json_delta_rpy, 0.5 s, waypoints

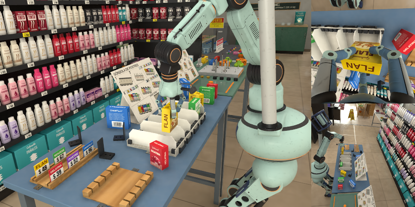R 247 374 167, 6 -20 -98, 42 89 -16, 42, tips 0 -28 146, 24 11 145, -28 17 147. Base. Camera -217 1225 565, 50 -79 -35, -85 -53 -3

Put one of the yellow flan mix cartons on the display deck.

{"arm": {"position": {"x": -3.9, "y": -5.1, "z": -30.1}, "rotation": {"roll": -0.6, "pitch": 0.9, "yaw": -0.6}, "grip": 0.19, "thumb": {"thumb_x": 0.0, "thumb_y": 4.0, "thumb_z": -1.3}, "index": {"index_x": -5.7, "index_y": 0.7, "index_z": -1.3}, "middle": {"middle_x": 10.3, "middle_y": -7.5, "middle_z": -3.9}}, "base": {"forward": 0.0, "left": 0.1, "turn_left": 0.0}}
